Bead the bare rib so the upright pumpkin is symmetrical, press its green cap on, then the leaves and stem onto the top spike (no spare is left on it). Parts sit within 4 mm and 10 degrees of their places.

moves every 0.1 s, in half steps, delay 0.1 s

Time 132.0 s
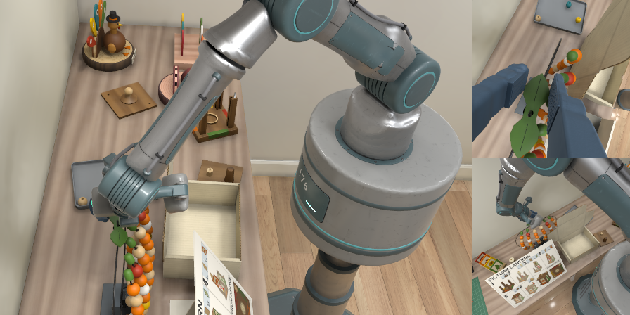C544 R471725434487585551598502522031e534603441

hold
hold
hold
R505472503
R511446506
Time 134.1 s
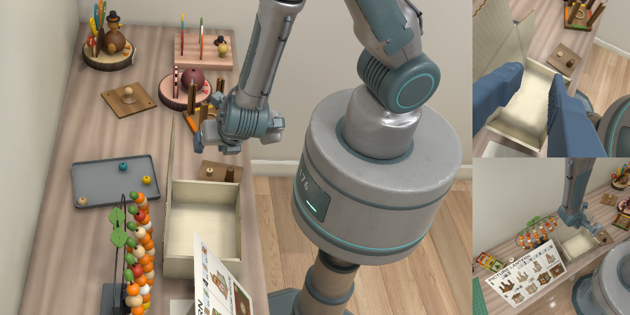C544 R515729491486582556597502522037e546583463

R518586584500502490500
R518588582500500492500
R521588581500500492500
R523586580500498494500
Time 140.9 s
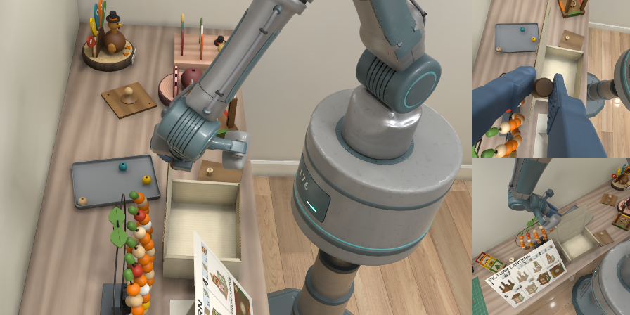C544 R496703452498582558599508492021e553582454

R427500416495512491500
R427508418493512491500
R430518426494512491500
R437524435495510493500
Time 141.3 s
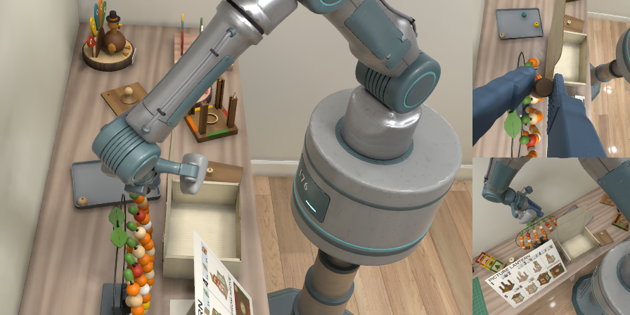C544 R482704434509584554599500483021e541594445

R452528453495508495500
R469528471497504496500
R486526490
R496522499
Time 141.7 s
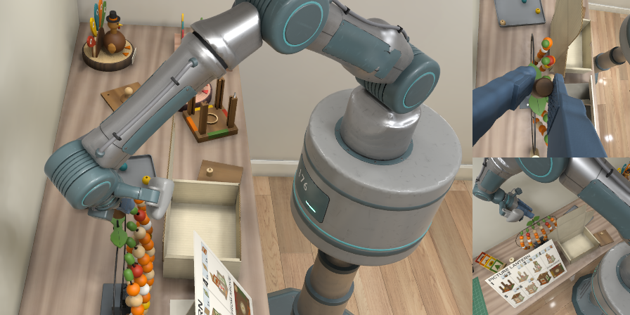C544 R473710424516584552598495479021e531609439

hold
R501502504498500500500
hold
hold
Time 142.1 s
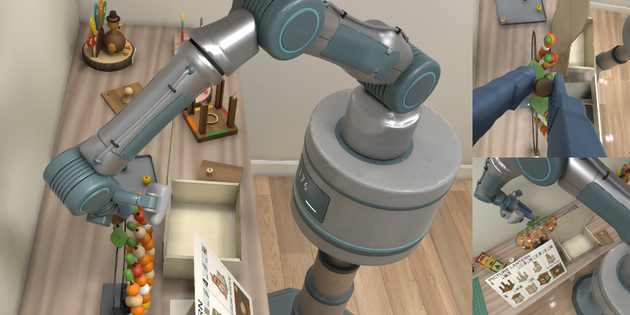C544 R472712424515584552598495479021e530610438

R503498504
R503502506500500498500
R501510508499500494500
R499512508
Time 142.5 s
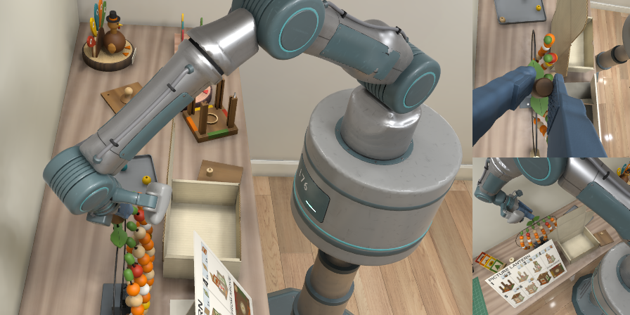C544 R473712425516584551598494479021e530610439

R499508506499500496500
hold
hold
hold
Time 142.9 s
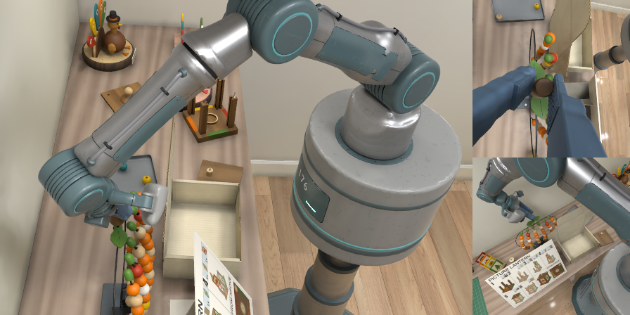C544 R472714425518584551597492479021e528612439

hold
hold
R503498504
R503496506
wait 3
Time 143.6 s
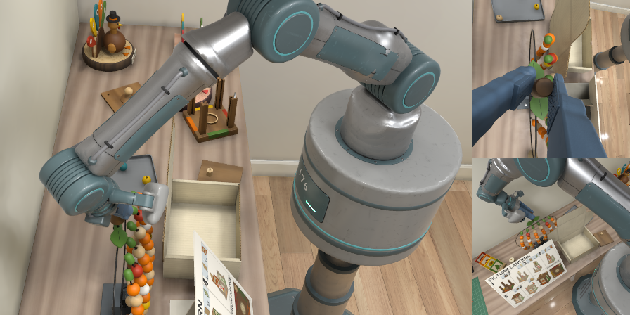C544 R472714426518584551597492479021e529611439

R500500502
R500500500
R502504500
R502506502
R503512504
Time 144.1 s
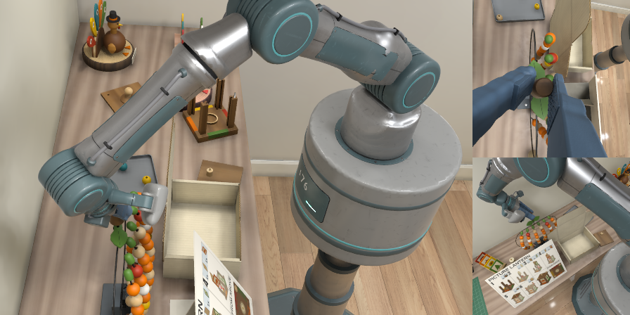C544 R472714425518584551597492479021e528612439

R503514504
R503516504
R502514502
R500508502
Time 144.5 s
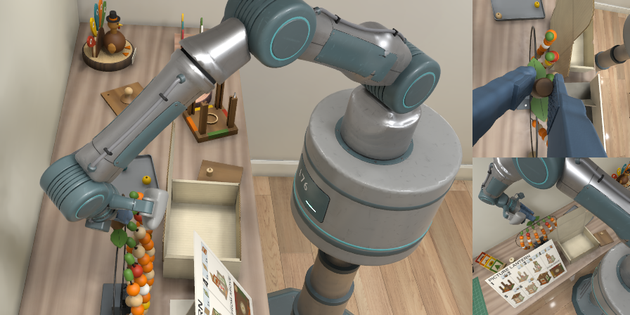C544 R472718425518584551597492479021e528613438

R500502502
hold
hold
R503506504
R503512506
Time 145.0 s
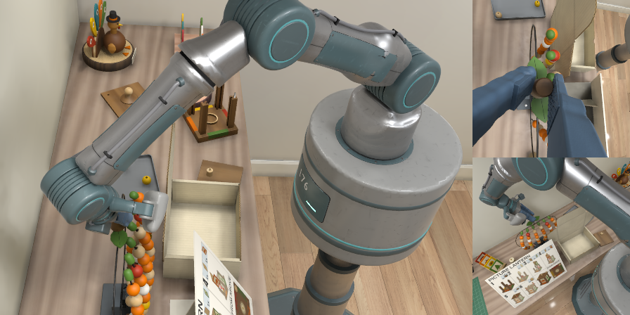C544 R472719425518584551597492479021e527614438

R503518508
R504522510
hold
R504524510
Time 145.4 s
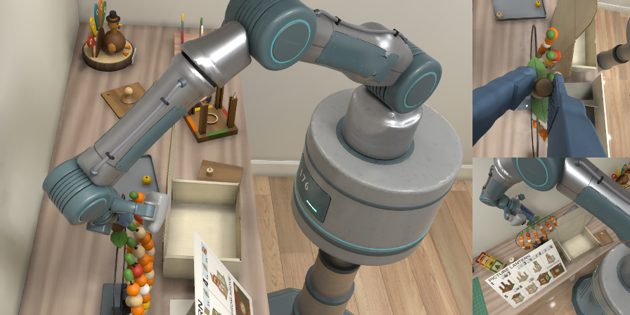C544 R472719425517584552598493479021e527614438

hold
hold
R503512506
R503502504
R503498504
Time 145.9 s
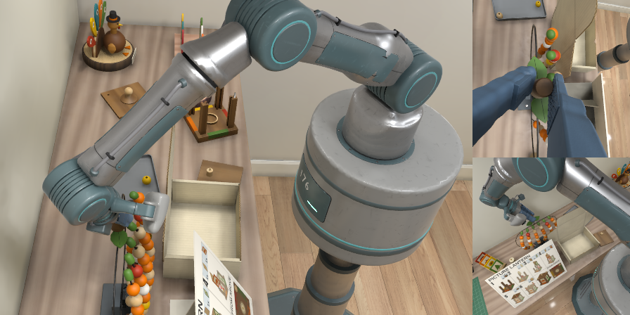C544 R472719425517584552598493479021e527615437

R501494504
hold
hold
R501494504498500498540
R501494504498500498540
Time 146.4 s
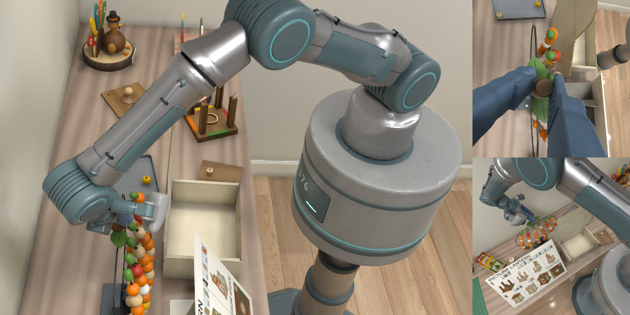C544 R472719425517584552598493479021e528614438

R501492504500500498540
R501492504500500498540
R500494502498500498530
hold
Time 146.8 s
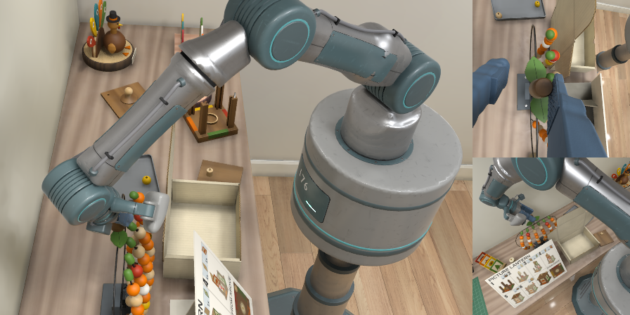C544 R472719425518584552597493479061e528614438

R500490502
R499468504
R498440502
R498416498
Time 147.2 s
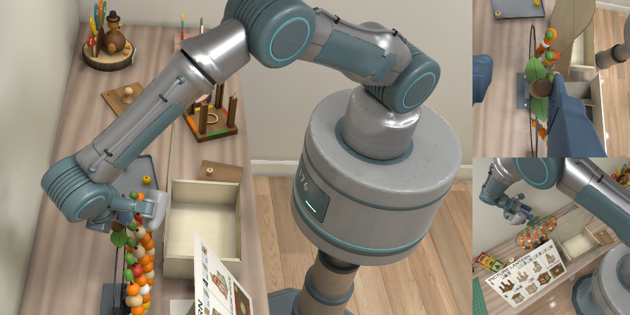C544 R472717425518584551597492479070e528613438

R499406490
R494410477
R489416465
R486430464
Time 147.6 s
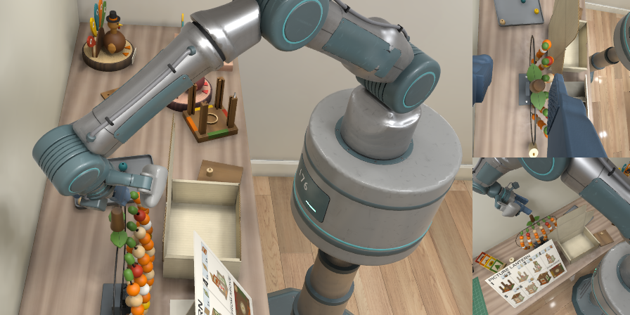C544 R471700423518585550597492479070e531607440

R489444469
R495466483
hold
hold
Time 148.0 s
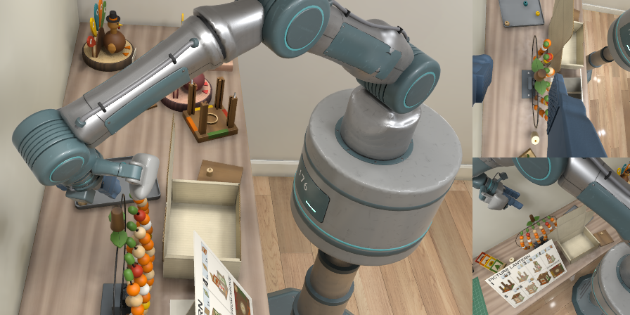C544 R469689416518584551597492479070e532608438

hold
hold
hold
R503498504
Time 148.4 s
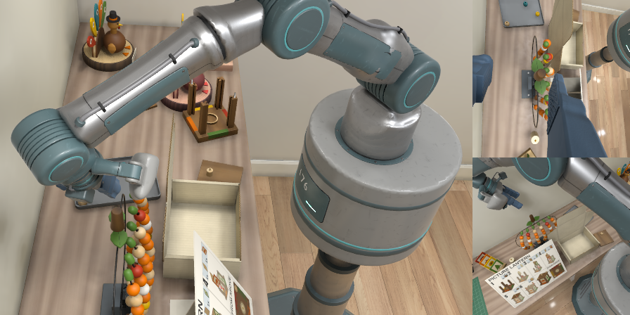C544 R469689416518584551597492479070e532609438

hold
hold
hold
hold
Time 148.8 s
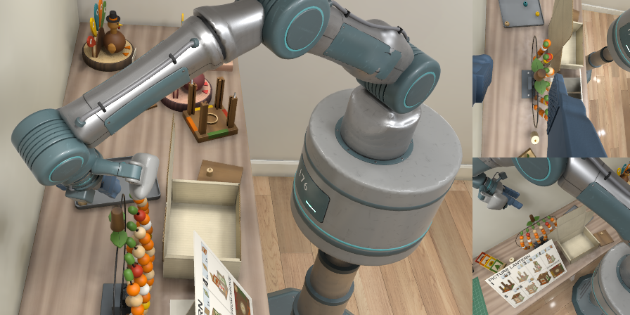C544 R469689416518584551597492479070e532608438

done
